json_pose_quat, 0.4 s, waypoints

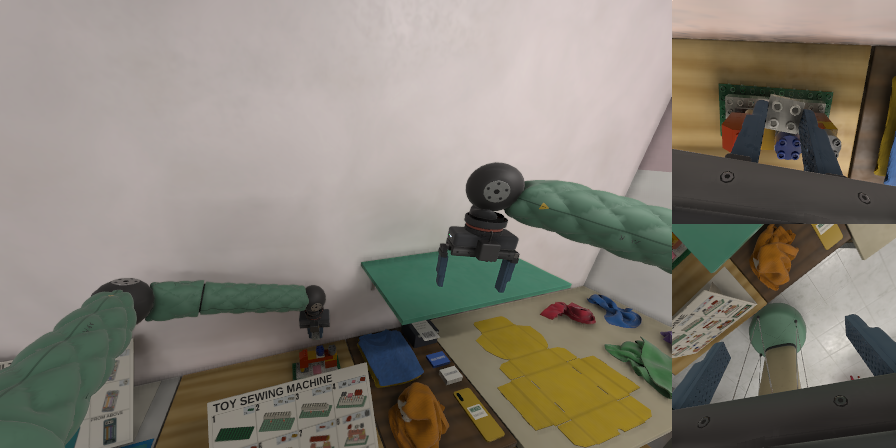R 610 -199 581, 0 0 -100, 0 -100 0, 110. L 810 213 147, 17 4 -98, 23 -97 0, 31. Base. Camera 157 16 873, 92 16 -36, 17 -99 0
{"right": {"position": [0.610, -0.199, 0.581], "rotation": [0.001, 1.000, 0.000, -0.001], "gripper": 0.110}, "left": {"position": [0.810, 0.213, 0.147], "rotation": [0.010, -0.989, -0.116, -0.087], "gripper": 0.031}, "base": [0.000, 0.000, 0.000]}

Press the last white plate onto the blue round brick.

{"right": {"position": [0.611, -0.200, 0.581]}, "left": {"position": [0.771, 0.187, 0.141], "rotation": [0.016, -0.979, -0.183, -0.087], "gripper": 0.017}}
